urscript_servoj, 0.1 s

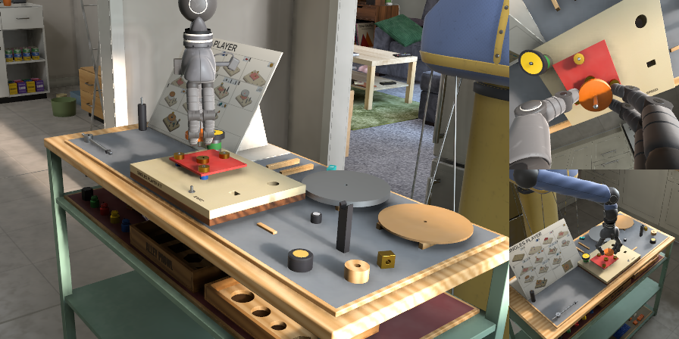R joints 102 36 -117 95 -70 8 87, 810 -244 140, -1 0 -100, 49 87 0, 50, tips 0 -36 176, 15 36 178, -15 36 178. Torso joints 811. Base. Camera 1513 808 500, -60 -73 -33, -78 63 3
servoj([1.7855, 0.6344, -2.0334, 1.6640, -1.2289, 0.1404, 1.5217])
rq_move(172)
set_thumb([0.000, -0.036, 0.176])
set_index([0.015, 0.036, 0.178])
set_middle([-0.015, 0.036, 0.178])
set_torso([0.811])
set_base([0.000, 0.000, 0.0000])

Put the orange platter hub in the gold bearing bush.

servoj([1.7743, 0.6471, -2.0394, 1.6594, -1.2247, 0.1241, 1.5074])
rq_move(197)
set_thumb([0.000, -0.021, 0.172])
set_index([0.015, 0.025, 0.175])
set_middle([-0.015, 0.024, 0.175])
set_base([0.000, 0.000, -0.0003])
